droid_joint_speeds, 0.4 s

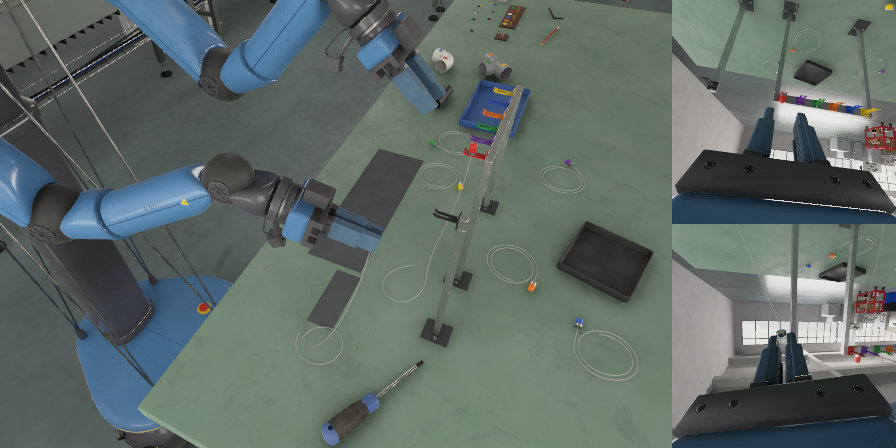R joints -20 24 89 -13 -43 1, 747 -12 258, 93 17 -33, -24 95 -19, 11. L joints -3 45 93 -1 -93 1, 760 183 380, 71 -1 -71, 2 100 0, 28. Torso joints 744. Camera 902 -429 766, -31 61 -73, 91 42 -3

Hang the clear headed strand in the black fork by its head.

[-0.19, 0.20, -0.31, -1.03, 0.34, 1.22, 1.00, 0.00, 0.00, 0.00, 0.00, 0.00, 0.00, 0.71, 0.000]
